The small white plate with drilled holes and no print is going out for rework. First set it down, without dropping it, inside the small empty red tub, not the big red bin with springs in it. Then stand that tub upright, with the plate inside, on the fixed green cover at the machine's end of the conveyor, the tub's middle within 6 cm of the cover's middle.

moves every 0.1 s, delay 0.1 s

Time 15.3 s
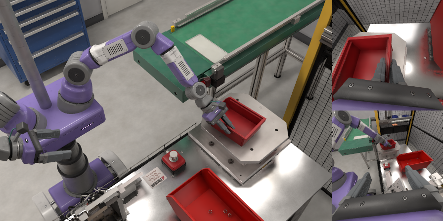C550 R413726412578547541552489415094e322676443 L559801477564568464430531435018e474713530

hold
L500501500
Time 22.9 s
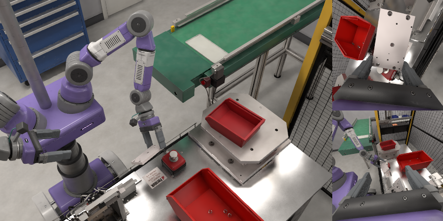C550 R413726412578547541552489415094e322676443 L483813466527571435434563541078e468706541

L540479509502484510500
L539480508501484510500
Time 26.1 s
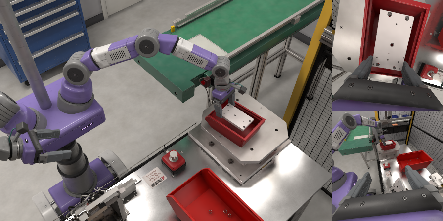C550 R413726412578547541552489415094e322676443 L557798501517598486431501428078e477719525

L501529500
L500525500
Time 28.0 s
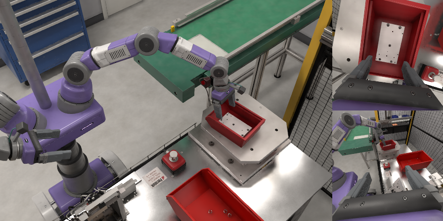C550 R413726412578547541552489415094e322676443 L557796501520597484431502428082e476718526

L502489477493504488460
L501497473491504486460
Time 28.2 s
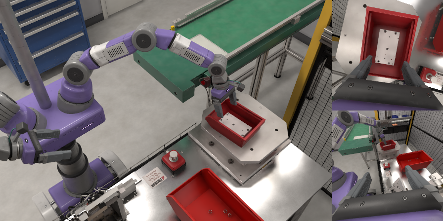C550 R413726412578547541552489415094e322676443 L557792497526595480429505429082e474714527

L500499473491504485460
L498498474492504485500
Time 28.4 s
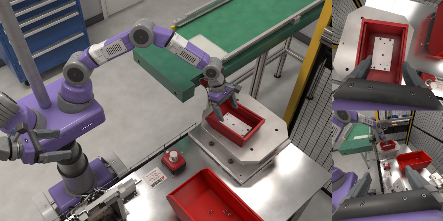C550 R413726412578547541552489415094e322676443 L558791491536590473428508431082e472710528

L497497475492504485500
L496498476492503485467
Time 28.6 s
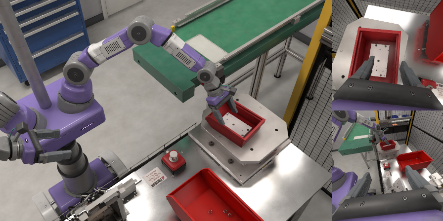C550 R413726412578547541552489415094e322676443 L557791485545583467427513433064e470707529

L496500479493502487500
L497500484495502490500
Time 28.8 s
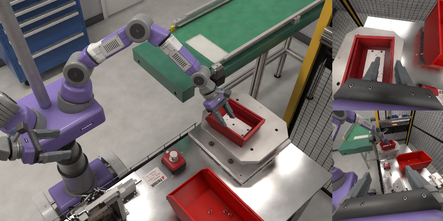C550 R413726412578547541552489415094e322676443 L557791480553576462427517433038e469706530

L498500490497501493500
L498501495499501496500
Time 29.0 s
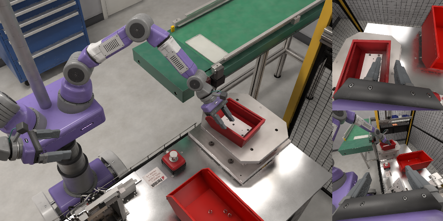C550 R413726412578547541552489415094e322676443 L556791477557571459428520434038e469706531

L499500498
hold
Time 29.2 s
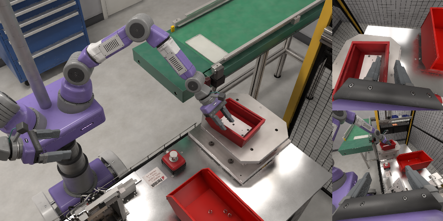C550 R413726412578547541552489415094e322676443 L556791476559570459428521434038e469705530

hold
L503508500501500499500
L506516500503500497497
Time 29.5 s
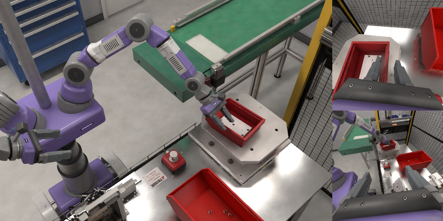C550 R413726412578547541552489415094e322676443 L556791476558570459428521434038e469705530

L507523500504500496500
L508524500504500496500
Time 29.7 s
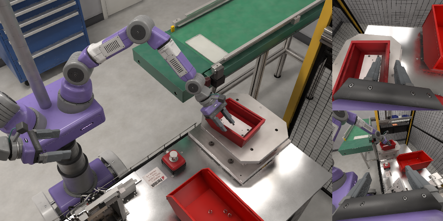C550 R413726412578547541552489415094e322676443 L557794476560569460428524435038e471707529

L506519501503500496500
L503512501502500497500
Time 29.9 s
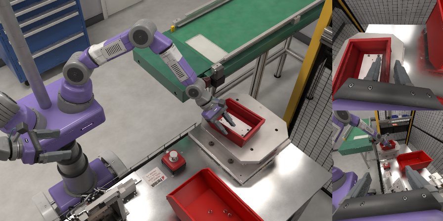C550 R413726412578547541552489415094e322676443 L559799476562569462429528436036e472710526

L501505500
L500502499
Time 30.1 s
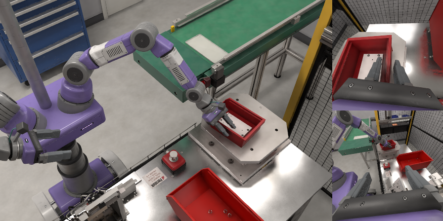C550 R413726412578547541552489415094e322676443 L560802476563568463430531436035e473712525

hold
L500500500500500500465
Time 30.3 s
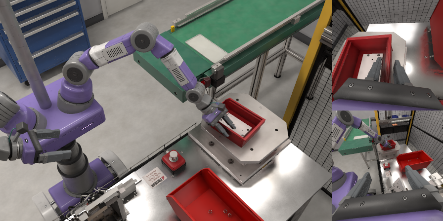C550 R413726412578547541552489415094e322676443 L560803476563568463430531436035e474712524

hold
L500500500
hold
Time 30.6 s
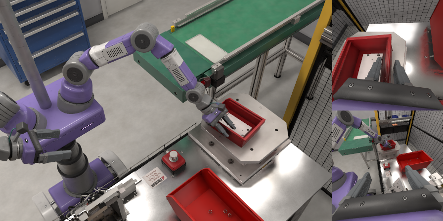C550 R413726412578547541552489415094e322676443 L560803476563568463430531436035e474712524

hold
hold
